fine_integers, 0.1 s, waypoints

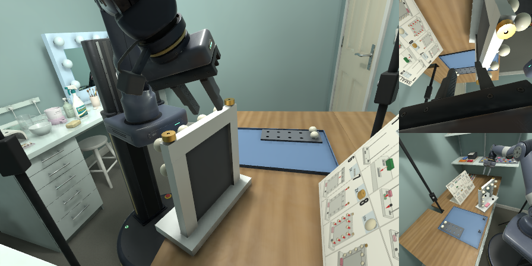R 593 -153 340, -3 52 -86, -91 -36 -19, 38. Base. Camera 843 -413 454, -66 62 -43, 72 68 -12
59313,-15336,33991,-22448,14408,4390,3799,0,0,0

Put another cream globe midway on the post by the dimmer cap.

59926,-5554,31986,-24919,12370,3874,3799,11,-9,7
